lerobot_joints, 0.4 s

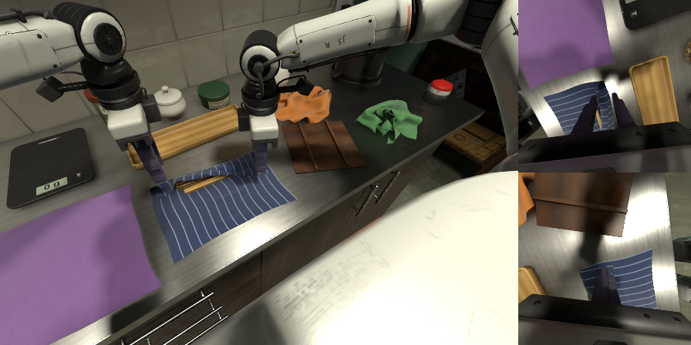R joints 109 48 -120 105 -81 72 -13, 452 -244 924, 0 0 -100, -90 43 0, 0. L joints 101 -1 -104 61 107 -84 -40, 521 -31 975, 0 1 -100, 99 -17 0, 36. Torso joints 383. Base. Head -32 50. Camera 135 -41 1347, 54 -34 -77, -53 -85 0
{"right_j1.pos": 109.5, "right_j2.pos": 47.6, "right_j3.pos": -120.0, "right_j4.pos": 104.8, "right_j5.pos": -80.7, "right_j6.pos": 72.3, "right_j7.pos": -12.5, "right_grip.pos": 0, "left_j1.pos": 101.3, "left_j2.pos": -1.0, "left_j3.pos": -104.1, "left_j4.pos": 61.2, "left_j5.pos": 106.7, "left_j6.pos": -83.6, "left_j7.pos": -40.0, "left_grip.pos": 28, "t1.pos": 382.7, "forward.pos": 0.0, "left.pos": 0.0, "turn_left.pos": 0.0, "pan.pos": -32.1, "tilt.pos": 50.1}

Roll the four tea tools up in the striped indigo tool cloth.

{"right_j1.pos": 110.6, "right_j2.pos": 48.1, "right_j3.pos": -119.8, "right_j4.pos": 105.5, "right_j5.pos": -80.0, "right_j6.pos": 73.3, "right_j7.pos": -10.1, "right_grip.pos": 28, "left_j1.pos": 102.4, "left_j2.pos": 1.2, "left_j3.pos": -104.9, "left_j4.pos": 67.4, "left_j5.pos": 107.0, "left_j6.pos": -82.0, "left_j7.pos": -42.7, "left_grip.pos": 28, "t1.pos": 383.1, "forward.pos": 0.0, "left.pos": 0.0, "turn_left.pos": 0.0, "pan.pos": -32.0, "tilt.pos": 50.0}
